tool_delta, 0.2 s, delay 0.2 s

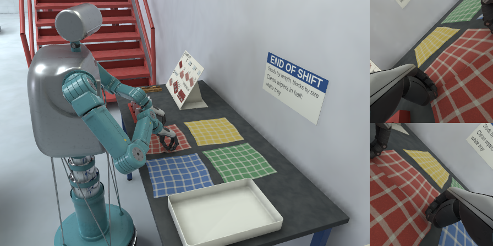R -69 820 1201, -2 100 -1, 94 2 34, 0, tips 15 47 121, 21 55 124, 4 63 123. L -133 819 1409, -3 100 -1, -94 -3 -33, 0, tips 16 -44 121, 21 -55 124, 4 -58 124. Base. Camera 834, 1 49 87, 100 -2 0

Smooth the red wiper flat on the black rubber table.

R500500498500500500516t500486504i501510502m500498502 L500500498500500500501t500503501i500499500m500499500 B500500500
